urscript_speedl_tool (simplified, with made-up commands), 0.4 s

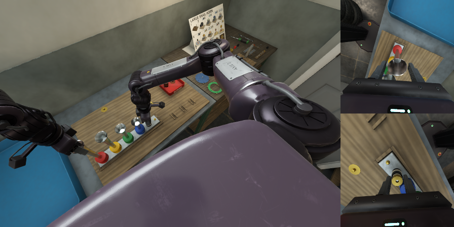R -128 657 333, -2 100 -3, 16 -2 -99, 34. L -353 491 132, 0 100 -1, -86 0 51, 62. Camera 751, 0 87 50, 100 0 0

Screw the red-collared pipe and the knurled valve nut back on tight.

right: speedl(in_tool([-0.001, -0.001, 0.000, 0.00, 0.02, -1.95]), a=5)
right: rq_move(176)
left: speedl(in_tool([0.001, 0.001, -0.001, 0.01, 0.00, -1.61]), a=5)
left: rq_move(112)
